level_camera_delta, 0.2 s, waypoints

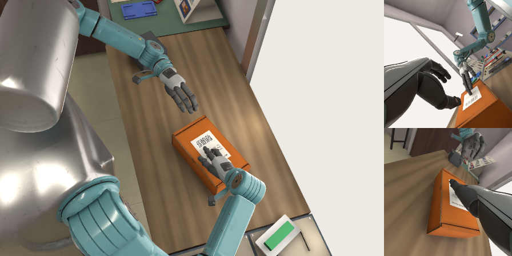R 138 1021 464, -7 100 5, -24 -6 97, 22, tips 55 104 74, 27 143 98, 1 138 115. L 44 931 657, 49 64 -59, -36 76 53, 51, tips 15 -14 124, 21 -80 125, 4 -81 125. Base. Camera 1883, 5 84 53, 100 -6 0

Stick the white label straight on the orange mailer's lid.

R481490525495501501495t500500500i500502497m500492506 L477453509500500500519t500510500i500491500m500492500 B500499500
